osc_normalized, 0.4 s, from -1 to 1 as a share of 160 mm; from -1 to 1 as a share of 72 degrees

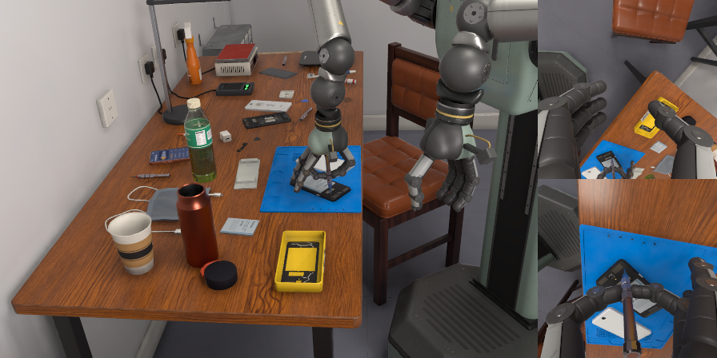R 465 -98 67, -3 -10 -99, 95 -31 0, 5, tips 0 -13 129, 23 81 144, 0 10 131, -23 81 144. L 472 292 216, 18 0 -98, 98 -2 18, 52, tips 0 36 145, 23 -34 146, 0 -34 146, -23 -34 146. Base. Camera 1056 971 770, -33 -80 -49, -90 42 -8

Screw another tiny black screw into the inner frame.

[-0.001, -0.001, -0.052, 0.006, 0.001, 0.004, 1.00, 0.000, 0.000, 0.000, 0.000, 0.000, 0.000, 0.000, 0.000, 0.000, 0.000, 0.000, 0.000, 0.001, -0.002, 0.000, 0.000, 0.000, 0.000, 0.17, 0.000, 0.000, 0.000, 0.000, 0.000, 0.000, 0.000, 0.000, 0.000, 0.000, 0.000, 0.000, 0.000, 0.000, 0.000]
